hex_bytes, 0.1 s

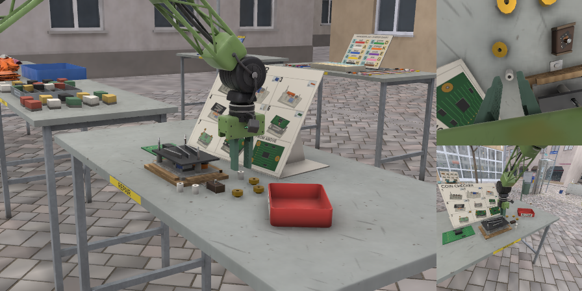R 59 369 1249, 0 100 0, -84 0 -53, 29. Base. Camera 1245, 0 24 97, 100 0 0

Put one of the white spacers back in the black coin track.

80080684B800800800B8E800800800
